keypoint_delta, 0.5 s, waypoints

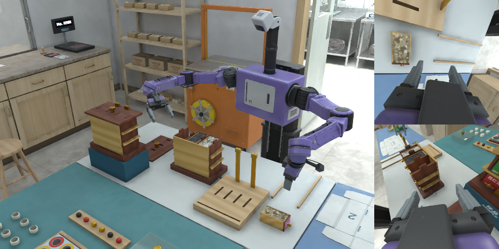R -154 782 1678, 37 51 -77, -90 0 -43, 94. L 396 845 1173, 4 94 35, 59 -31 75, 66. Base. Camera 1009, -1 44 90, 100 3 0

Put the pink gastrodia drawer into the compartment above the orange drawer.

R500500500 L503585427451537450448484443 B500500500
